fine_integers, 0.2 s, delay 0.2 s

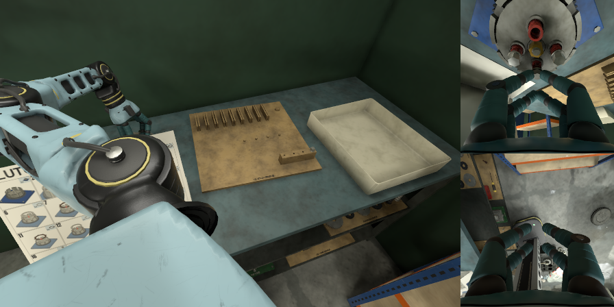R 434 -258 273, 0 0 -100, -30 -96 0, 15, tips 19 -16 131, 19 15 131, -19 16 131, -19 -16 131. L 114 666 122, 21 -32 -92, 87 49 3, 6, tips 18 11 130, 19 -12 130, -19 -5 128, -19 5 128. Base. Head 58 49. Camera 93 69 637, 34 56 -75, 85 -52 0
43366,-25813,27313,31036,-4707,44,1474,1860,-1557,13064,1857,1538,13099,-1857,1576,13071,-1857,-1564,13070,11397,66645,12234,14034,23997,-2430,638,1831,1093,12968,1857,-1165,12979,-1857,-463,12753,-1857,519,12763,0,0,0,10204,8498

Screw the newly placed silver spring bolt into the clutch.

43394,-25824,27363,31044,-4709,49,1474,1861,-1559,13042,1857,1524,13093,-1857,1577,13073,-1857,-1533,13026,9761,66666,12241,26025,12769,-5017,0,1863,-999,11781,1857,1987,10988,-1857,1978,11039,-1857,-2031,11072,1,-8,-4,10186,8496
